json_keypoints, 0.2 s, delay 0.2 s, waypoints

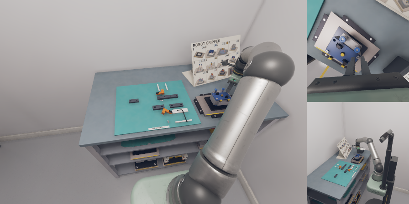R 515 -404 117, 0 0 -100, 67 -75 0, 15. Base. Head -9 49. Camera 10 138 661, 65 -10 -75, -15 -99 0
{"arm": {"points": [515.0, -403.8, 237.5, 503.5, -390.9, 117.4, 526.6, -416.8, 117.5]}, "base": [0.0, 0.0, 0.000], "head": [-0.152, 0.850]}

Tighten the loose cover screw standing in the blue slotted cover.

{"arm": {"points": [515.0, -403.5, 237.0, 497.6, -404.2, 117.0, 532.3, -402.8, 117.0]}, "base": [0.0, 0.2, 0.000], "head": [-0.154, 0.849]}
